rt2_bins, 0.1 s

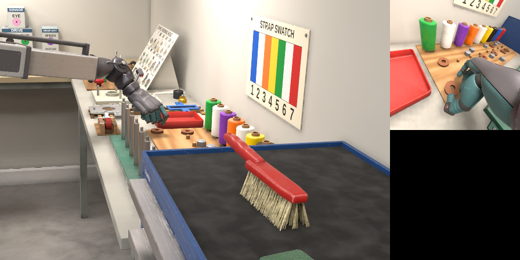R 793 290 39, 29 21 -93, 58 -81 0, 28, tips 16 15 107, 16 80 108, 6 36 87, -8 31 79, -18 33 70. Base. Camera 404 -1589 589, 26 92 -28, 96 -26 4

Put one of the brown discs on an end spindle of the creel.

0 128 128 128 128 128 128 178 128 128 128 128 128 128 128 128 128 128 128 128 128 128 128 128 128 128
